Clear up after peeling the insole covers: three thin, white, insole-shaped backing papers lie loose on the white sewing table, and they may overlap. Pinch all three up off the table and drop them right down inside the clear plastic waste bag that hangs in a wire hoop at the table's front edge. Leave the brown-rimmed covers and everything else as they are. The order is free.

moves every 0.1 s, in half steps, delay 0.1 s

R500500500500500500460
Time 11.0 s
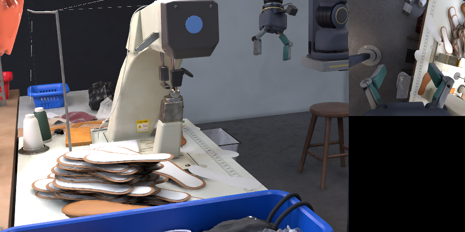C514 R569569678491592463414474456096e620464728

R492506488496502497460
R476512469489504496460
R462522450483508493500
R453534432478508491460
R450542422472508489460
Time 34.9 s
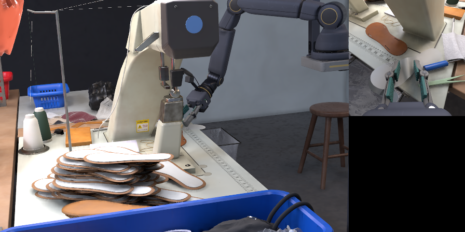C514 R500633751443553438426500568032e555534768

R501508502502500499490
R501508502502500499490
R502508504502500499490
R502508504502500499490
R501508502503502496490
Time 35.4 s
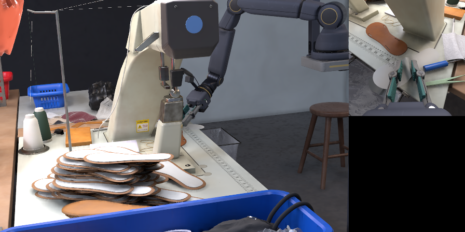C514 R500633751443553437426500567019e555534768

R501508502503502496491
R503508501502500499496
hold
hold
R501504502
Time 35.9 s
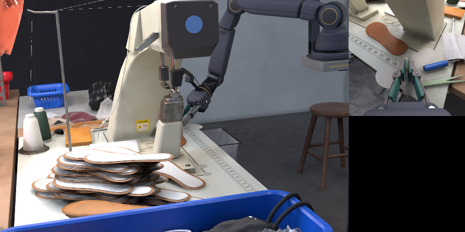C514 R500633751443553438426499567008e555534768

R504488503500502500500
R505466502498504501495
R505444502497506504500
R505436502497506504500
R506440499496506502500
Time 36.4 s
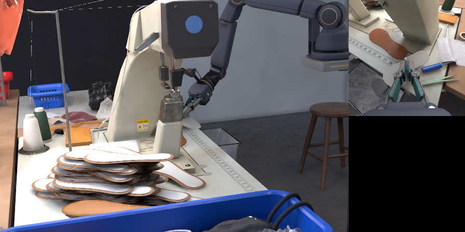C514 R501622751439551440429499570002e557524768

R506448499496506502500
R504462500496506502500
R504474500496504502500
R503488501
R501496502
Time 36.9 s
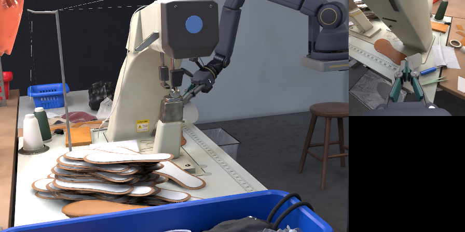C514 R502613751436549441432500574002e560515768

hold
hold
R509502500496508495500
R520502499491516491500
R529502499488522486500e505484497
R538500499485526483500
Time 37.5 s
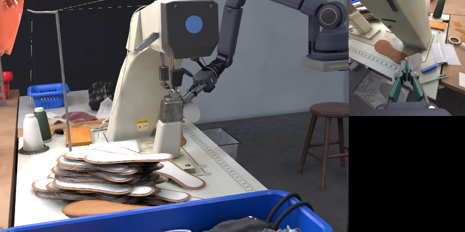C514 R505613751434550444439507579002e561513768

R542500499482528482500
R545502500482528482500
R547504499484528481500
R547506499484528481500
R544508499481528480500
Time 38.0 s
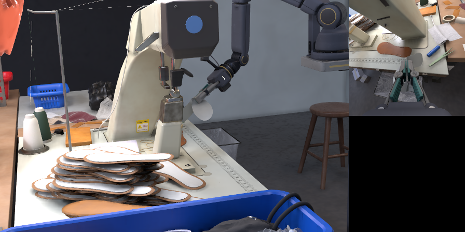C514 R518614751429554455465528589002e565509770

R541514498481528480500
R536520496482528482500
R533524495480528483500
R528530493480528481500
R522538491480526481500
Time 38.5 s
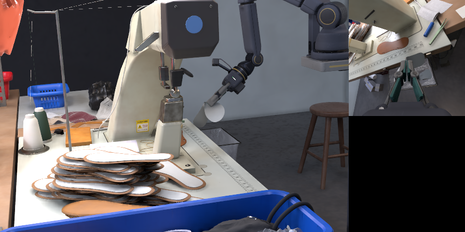C514 R528619750428559464496548588002e565511773

R517546489480526481500
R509550487480526481500
R501554484480524483500
R497552484481522485524
R494542487486516489500
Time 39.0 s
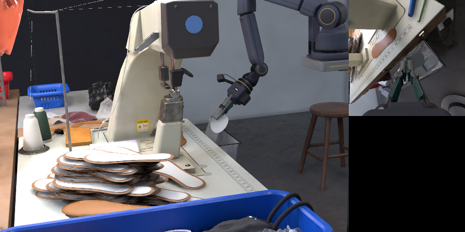C514 R531632747430565469525562574002e562523775

R496530491489510492500
R497516495
R499504498499502498500
hold
hold
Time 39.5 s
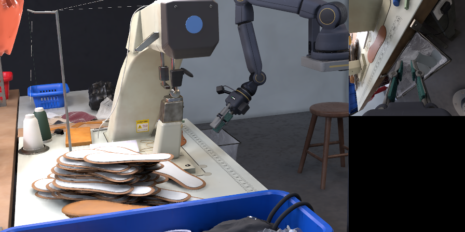C514 R530638745431566470533566568026e561527775

hold
hold
R504482503
R511462504500500500540
R521444506500500500540
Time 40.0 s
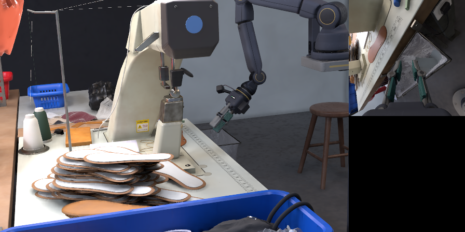C514 R530635745431566470533566568026e562523775

R528434506500500500540
R530436507500500500540
R530446507500500500540
R525460506500498500540
R515474504498500501540
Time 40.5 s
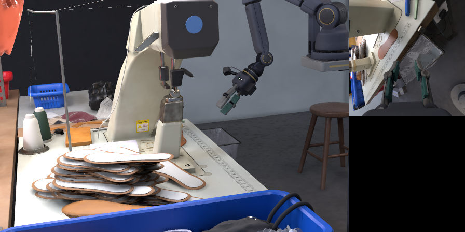C514 R538619747432567470534565568047e570506775

R507488501498500501540
R503496501500500500536
hold
hold
hold
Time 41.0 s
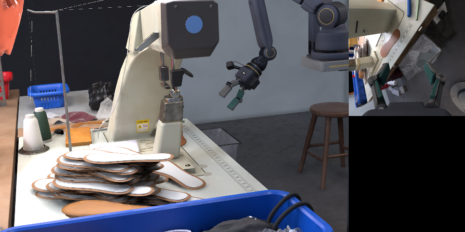C514 R539616748431566470534565568091e571505775

hold
hold
hold
hold
hold
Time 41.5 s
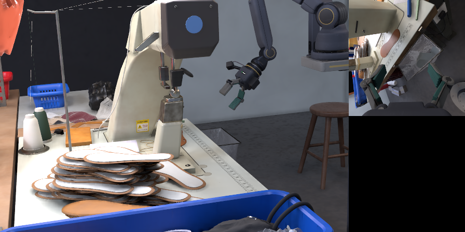C514 R539616748431566470534565568096e571505775

hold
hold
hold
hold
hold
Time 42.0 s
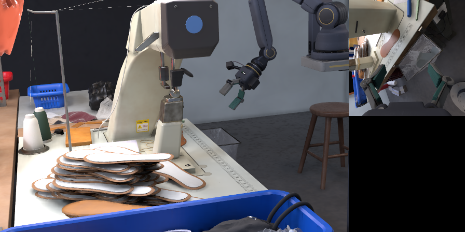C514 R539616748431566470534565568096e571505775

done
